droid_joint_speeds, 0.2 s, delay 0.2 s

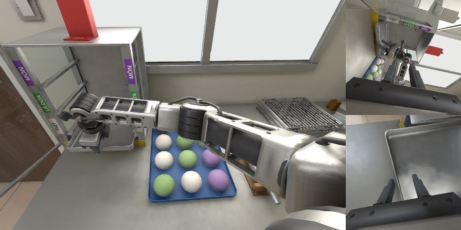R joints 69 5 -73 62 -128 78 -10, 585 -1 69, 31 6 -95, 86 -45 25, 45. L joints -3 -3 39 130 85 -85 36, 390 228 222, 71 -71 -1, 1 0 100, 30. Torso joints 397. Base. Head -30 38. Camera 115 -43 503, 68 -39 -61, -50 -87 0

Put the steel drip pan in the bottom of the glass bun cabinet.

[0.05, 0.00, -0.09, -0.10, -0.21, -0.15, -0.01, 0.59, 0.00, 0.00, 0.00, 0.00, 0.00, 0.00, 0.00, 0.73, 0.000, 0.000, 0.000, 0.00, 0.00, 0.00]
